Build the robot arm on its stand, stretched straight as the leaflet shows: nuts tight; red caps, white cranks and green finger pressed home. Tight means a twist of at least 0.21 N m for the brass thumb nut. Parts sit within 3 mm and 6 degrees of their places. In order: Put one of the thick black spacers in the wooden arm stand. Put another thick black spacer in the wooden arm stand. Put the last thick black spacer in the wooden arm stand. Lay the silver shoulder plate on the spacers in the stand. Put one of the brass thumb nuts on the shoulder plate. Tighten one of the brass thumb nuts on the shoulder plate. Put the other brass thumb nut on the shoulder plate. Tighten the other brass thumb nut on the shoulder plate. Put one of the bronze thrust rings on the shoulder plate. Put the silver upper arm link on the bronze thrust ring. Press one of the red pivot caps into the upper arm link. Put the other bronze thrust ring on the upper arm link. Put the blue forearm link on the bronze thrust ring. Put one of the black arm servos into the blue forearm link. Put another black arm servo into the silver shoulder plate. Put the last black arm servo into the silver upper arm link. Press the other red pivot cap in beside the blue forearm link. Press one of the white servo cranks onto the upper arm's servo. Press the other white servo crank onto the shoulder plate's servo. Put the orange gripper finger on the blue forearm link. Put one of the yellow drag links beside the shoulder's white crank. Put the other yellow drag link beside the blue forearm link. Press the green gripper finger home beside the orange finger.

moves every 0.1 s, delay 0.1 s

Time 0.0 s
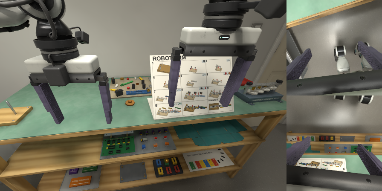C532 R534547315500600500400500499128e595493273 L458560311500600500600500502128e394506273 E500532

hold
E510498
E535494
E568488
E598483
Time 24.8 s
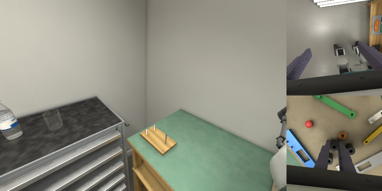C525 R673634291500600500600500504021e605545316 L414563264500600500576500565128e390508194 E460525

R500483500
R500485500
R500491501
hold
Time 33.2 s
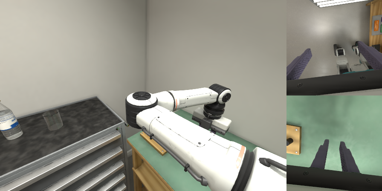C525 R569613349499600501567501425030e497544321 L414563264500600500576500565128e390509194 E460525

R554505463499499499500
R554505463499498499500
R553505463
R553505464500499499500
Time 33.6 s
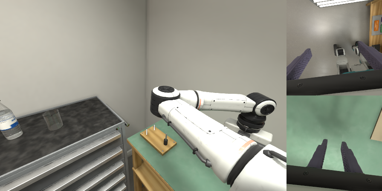C525 R593615333499600500568500427038e515544332 L414563264500600500576500565128e390508194 E460525

R553504464500499499500
R554504463
R554505463499498500500
R553505463
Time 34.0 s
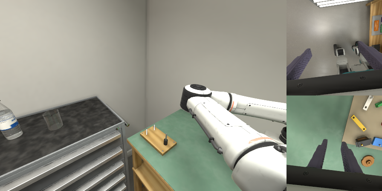C525 R616617317499600500569501428038e541545340 L414563264500600500576500565128e390508194 E460525

R553504463500499499500e563507492
R553504463
R554505464500499499500
R553505464500498499500
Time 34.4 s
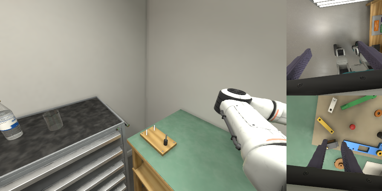C525 R640619301499600500571501429038e571548337 L414564264500600500576500565128e390509194 E460525

R552504464
R548505467
R542507472500499499500
R533510479
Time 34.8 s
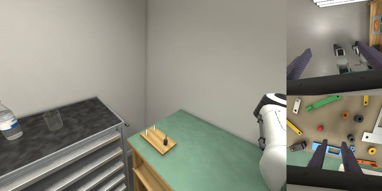C525 R662622286499600500572501431038e595547325 L414564264500600500576500565128e390509194 E460525

R524511485
R514511491
R506509497
R502505500
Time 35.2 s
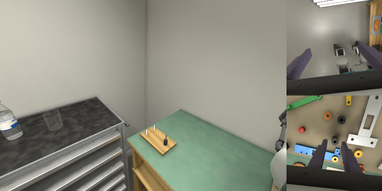C525 R671626280499600500573501431038e606546315 L414564264500600500576500565128e390509194 E460525

hold
hold
R500506500
R500512500
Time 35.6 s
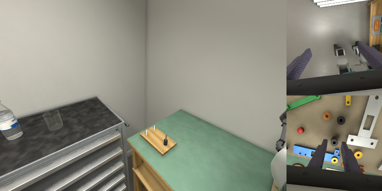C525 R671627280500600500572500431038e606546315 L414564264500600500576500565128e390509194 E460525

R500515500
R500516500
R500512500
R500507500
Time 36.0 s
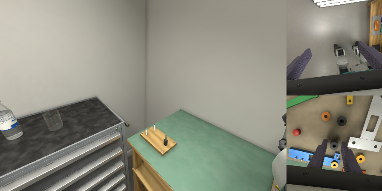C525 R671634280499600500572500431038e607546314 L414564264500600500576500565128e390509194 E460525

R500503500
hold
hold
R500500500500499500462
hold
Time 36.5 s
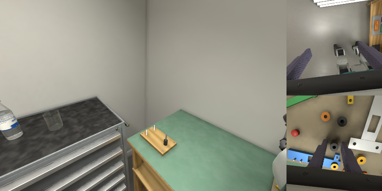C525 R671635280500600500573500431038e607546314 L414564264500600500576500565128e390509194 E460525

hold
hold
hold
hold
